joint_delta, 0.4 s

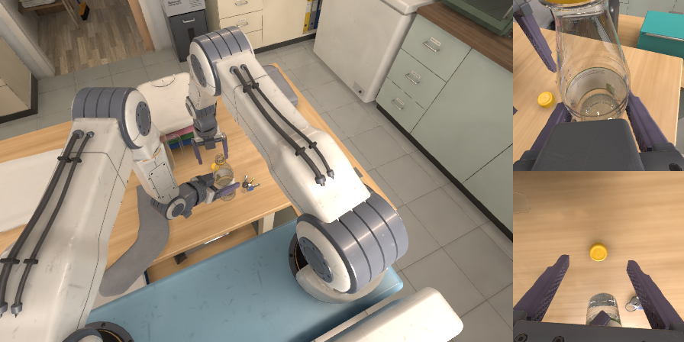R joints -7 73 77 0 31 -163, 780 -120 922, 0 0 -100, -16 -99 0, 80. L joints -25 78 109 -37 -60 -4, 667 -134 935, 35 -74 -57, -90 -44 1, 59. Torso joints 933. Camera 224 -30 1661, 50 -23 -83, -42 -91 0

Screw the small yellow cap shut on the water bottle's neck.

R500500501500500501500 L500500501500500500497
